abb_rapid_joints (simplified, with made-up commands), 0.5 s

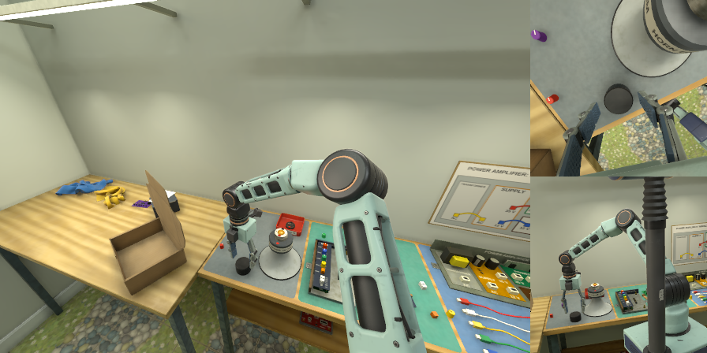R joints 4 48 48 92 -41 59 -95, 509 247 62, 0 -1 -100, -48 -88 1, 76. Torso joints 328. Camera 11 139 673, 88 4 -47, 5 -100 0
MoveAbsJ [4.3,48.5,47.6,91.9,-41.0,58.7,-95.1], v10, fine, tool0;
g_MoveTo 76.2;
Set_torso [328.2];

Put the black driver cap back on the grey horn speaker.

MoveAbsJ [3.6,49.6,46.7,92.1,-41.9,57.3,-94.5], v20, fine, tool0;
